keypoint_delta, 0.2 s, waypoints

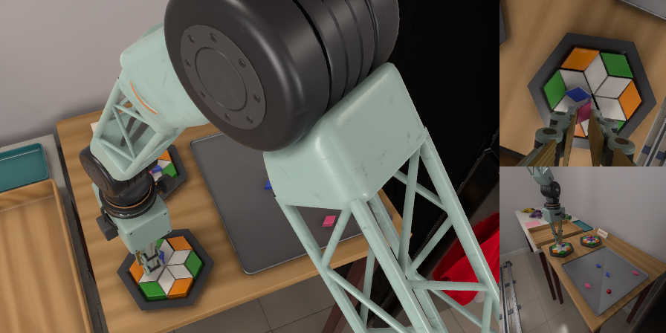R -168 955 460, 0 100 0, 60 0 -80, 17. Camera 1026, 3 81 59, 100 -4 0

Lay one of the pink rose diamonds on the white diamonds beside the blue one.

R501509501502501496496501503
